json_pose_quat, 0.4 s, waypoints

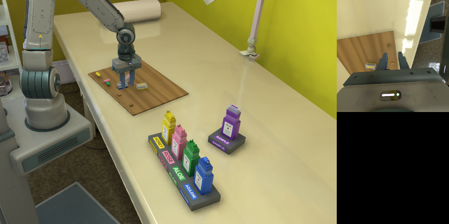R 397 -67 132, 0 0 -100, -98 20 0, 30. Base. Camera -377 -1025 886, 59 55 -59, 70 -71 4
{"arm": {"position": [0.397, -0.067, 0.132], "rotation": [0.001, 0.633, -0.774, 0.002], "gripper": 0.030}, "base": [0.000, 0.000, 0.000]}

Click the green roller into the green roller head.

{"arm": {"position": [0.432, 0.075, 0.085], "rotation": [-0.003, 0.650, -0.760, 0.002]}}
